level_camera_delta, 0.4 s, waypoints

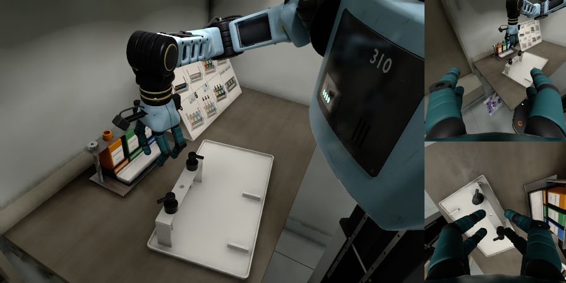R -90 416 475, 0 100 1, -70 -1 71, 29, tips 19 -23 131, 19 23 131, -19 23 131, -19 -23 131. L 8 269 37, -43 37 82, 90 8 44, 112, tips 19 66 131, 19 -66 131, -19 -66 131, -19 66 131. Base. Camera 1506, 3 63 78, 100 -5 0

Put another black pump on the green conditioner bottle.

R519498451499522500501t500500500i500500500m500500500r500500500 L500500499500500500500 B500500500
